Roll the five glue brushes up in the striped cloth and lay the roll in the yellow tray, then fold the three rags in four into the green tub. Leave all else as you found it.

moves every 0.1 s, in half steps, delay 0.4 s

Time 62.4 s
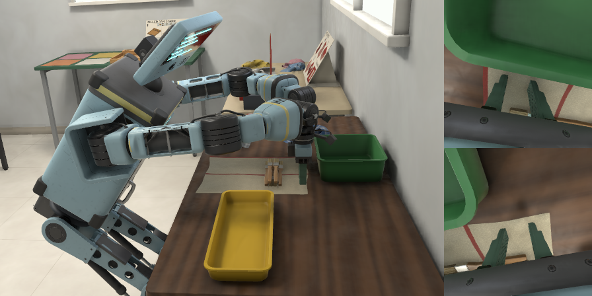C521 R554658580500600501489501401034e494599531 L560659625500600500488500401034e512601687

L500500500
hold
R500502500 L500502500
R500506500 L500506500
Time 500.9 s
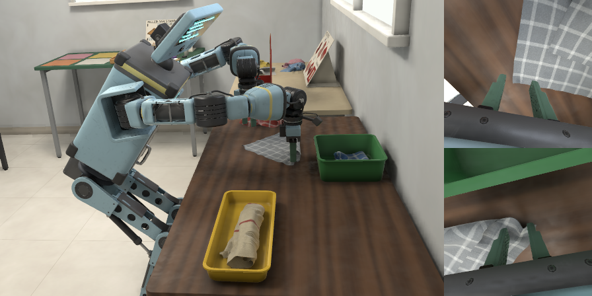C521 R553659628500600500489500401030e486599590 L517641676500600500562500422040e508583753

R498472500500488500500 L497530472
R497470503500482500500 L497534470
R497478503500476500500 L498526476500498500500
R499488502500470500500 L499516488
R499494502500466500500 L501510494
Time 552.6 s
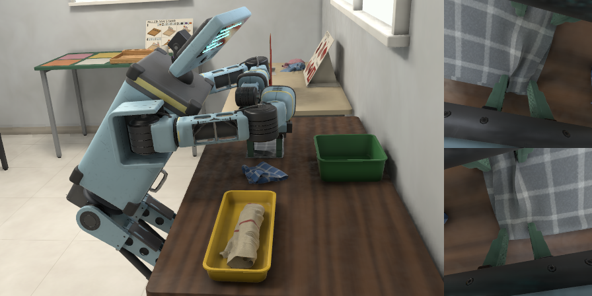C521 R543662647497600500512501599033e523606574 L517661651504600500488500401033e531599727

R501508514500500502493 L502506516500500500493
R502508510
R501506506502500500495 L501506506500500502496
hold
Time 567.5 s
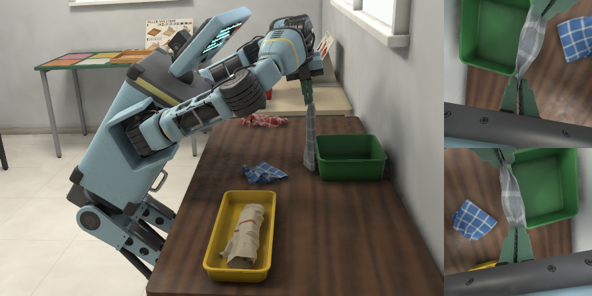C521 R563601602517598507598484487002e509576542 L566601627515598490402516510006e530577699

R538510495498500492500 L540510497500498492500
R540510495498502492500 L538512497500498492500
R540514495498502492500 L538512497498500492500
R538514495500502492500 L538514495498500492500
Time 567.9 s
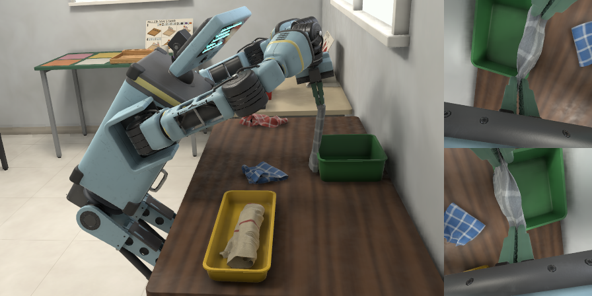C521 R572603601522597506597479487002e511576545 L575602626520597489403522509006e531578697

R535516494500500492500 L536514496500498492500e500502490
R535518494498500492500 L536518496500500492500
R534520496498500492500 L534518496498500492500
R534522496498502492500 L534522498499500494500
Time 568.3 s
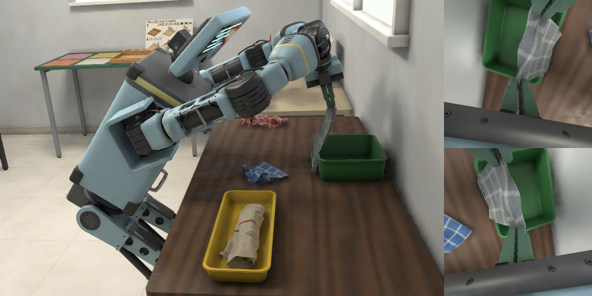C521 R580605600527596505595473487002e513578548 L583605625526596488404527509006e532580694

R532522495498502492500 L532524497501498494500
R532524495501500494500e503508503 L532524497500498492500
R530524495501500494500 L530524497500500492500
R530524497499500494500 L531526499499500494500
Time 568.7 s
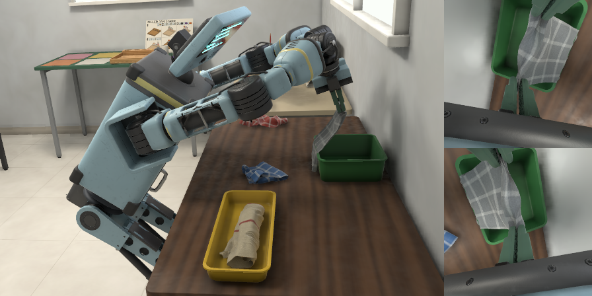C521 R588609599533594504594468487002e514581549 L591609624531594488406532508006e532582691

R530526495499502494500 L530526497
R530526495499502494500 L528526497501500496500
R523522494 L522522497501500494500
R516516498499500496500 L516516500
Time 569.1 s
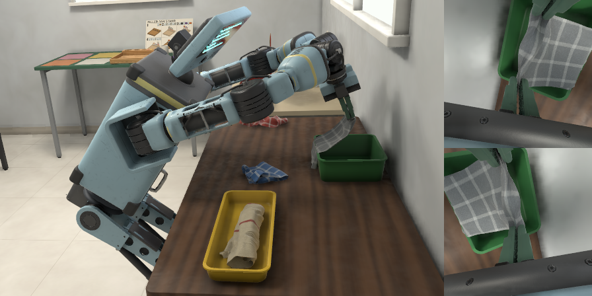C521 R595614598537593504592463486002e515583551 L598614623536593488407537508006e533585689

R508508500 L511508502
hold
hold
R500500498
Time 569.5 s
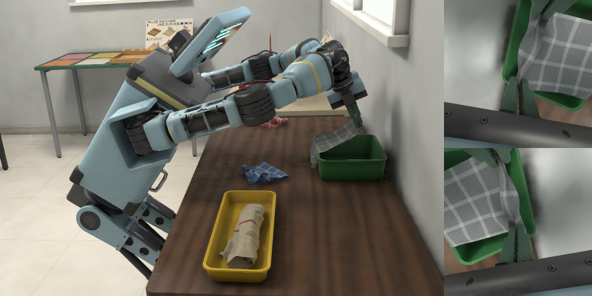C521 R601620598540591503591460486002e517587553 L604619623539591488409540507006e534588687

hold
hold
hold
hold
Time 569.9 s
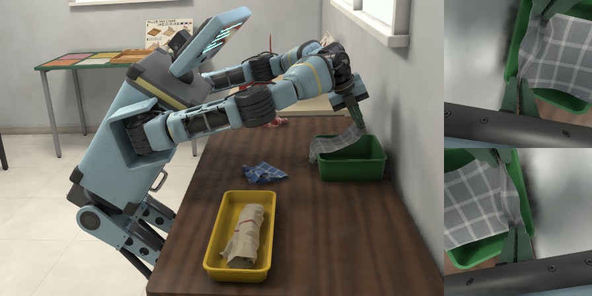C521 R602621598542591503590459486002e517587553 L605620623539591487409540507006e534589686

L500500500
R504504499 L502504500500498498500
R508510498 L506510501
R510518498500500498500 L512518499501500496500
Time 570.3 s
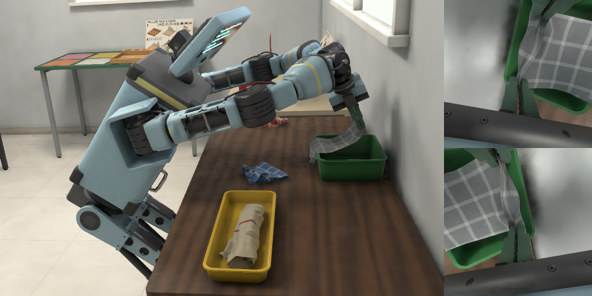C521 R602621598542591503590459486002e517587553 L605620623539591487409540507006e534589686

R514522497499500496500 L514522499
R515524494499500496500 L514522499499500496500
R516522496501500496500 L516522498499500496500
R516524496501502496500 L516522500501498494500
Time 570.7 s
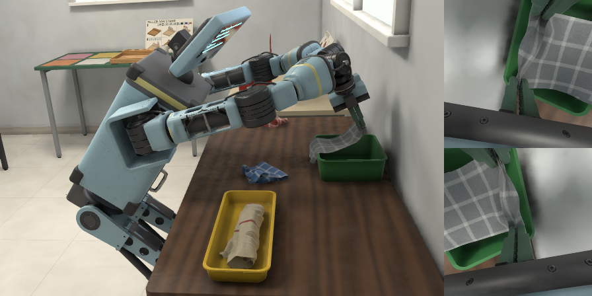C521 R603622598541591503590459486002e518588554 L605621623540591487409541506006e534590686

R515524494499502496500 L516522498
R516522496499500496500 L516522500499500496500
R516522496499500496500 L516524500
R516524496 L517524502
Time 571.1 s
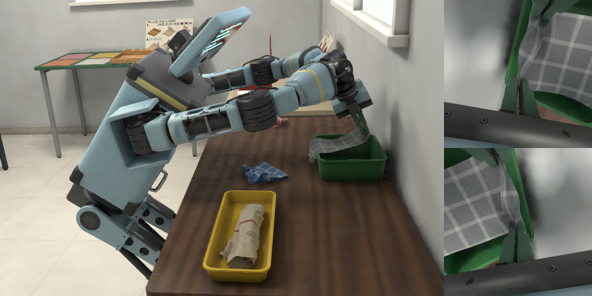C521 R606627597544590503589457486002e518591553 L609626622542590487410543507006e534593686

R516522496 L516522500501498498500e497504488
R514518497 L515518501
R510512498498502499500 L511512502
hold
